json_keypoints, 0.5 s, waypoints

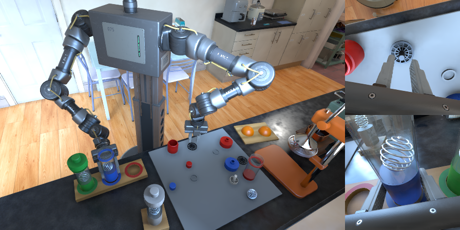R 551 125 60, 66 67 -35, 71 -70 0, 56. L 222 417 62, -1 0 -100, -34 94 0, 28. Base. Camera 945 514 835, -73 -22 -65, -34 94 5
{"right": {"points": [472.6, 44.2, 101.2, 524.1, 151.2, 59.5, 578.6, 98.0, 59.6]}, "left": {"points": [222.9, 417.2, 181.7, 214.1, 439.4, 61.7, 230.4, 394.3, 61.7]}, "base": [0.0, 0.0, 0.000]}

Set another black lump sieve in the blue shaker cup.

{"right": {"points": [473.1, 43.1, 98.8, 528.2, 146.8, 57.5, 575.5, 100.4, 57.3]}, "left": {"points": [223.3, 415.7, 174.8, 214.6, 438.0, 54.8, 230.8, 392.9, 54.9]}, "base": [0.1, 0.0, 0.000]}
